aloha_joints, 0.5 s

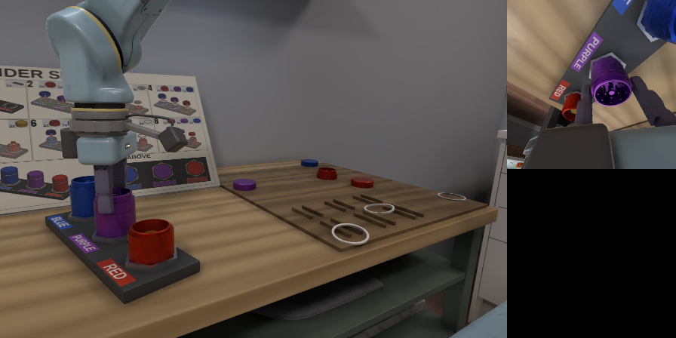R joints -41 47 -2 85 -13 56 -40, 514 377 70, -1 0 -100, 89 -45 -1, 51. Torso joints 505. Base. Camera 73 430 206, 83 -51 -21, -52 -85 2
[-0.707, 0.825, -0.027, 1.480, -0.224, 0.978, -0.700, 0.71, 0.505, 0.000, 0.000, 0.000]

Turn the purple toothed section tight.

[-0.837, 0.879, -0.257, 1.393, -0.020, 1.056, -0.110, 0.58, 0.504, 0.000, 0.000, 0.000]
